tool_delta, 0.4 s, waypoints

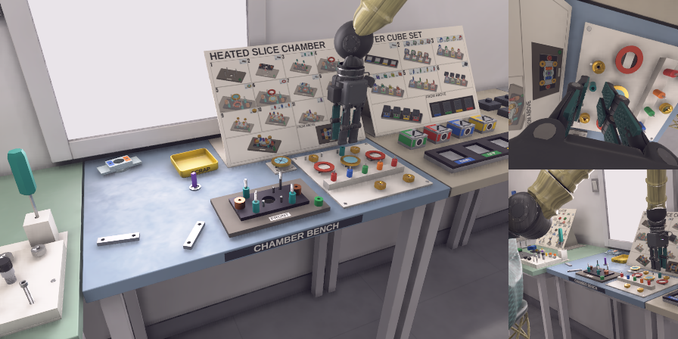R 223 380 872, 0 100 0, 31 0 -95, 26. Base. Camera 440, -1 48 88, 100 2 0

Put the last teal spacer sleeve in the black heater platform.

R499499525501500500500 B500500500
